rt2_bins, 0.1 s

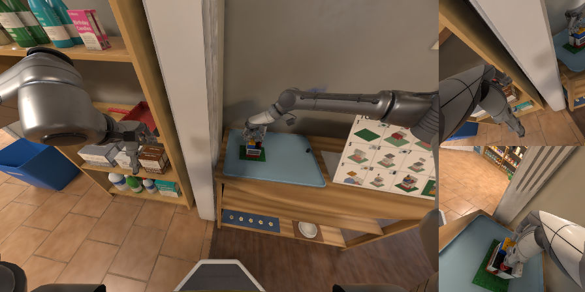R 621 -150 106, -5 2 -100, 17 99 2, 6, tips 17 35 122, 19 66 123, 7 48 71, -11 45 63. L 432 225 230, 0 0 -100, -100 0 0, 104, tips 9 10 133, 25 -112 135, 6 -113 135, -11 -113 131. Base. Camera 135 0 564, 70 0 -71, 0 -100 0

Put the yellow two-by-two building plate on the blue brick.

0 128 128 127 128 128 128 255 128 129 128 128 127 128 128 129 127 128 129 127 128 128 128 128 128 128 0 128 128 128 128 128 128 128 128 128 128 128 128 128 128 128
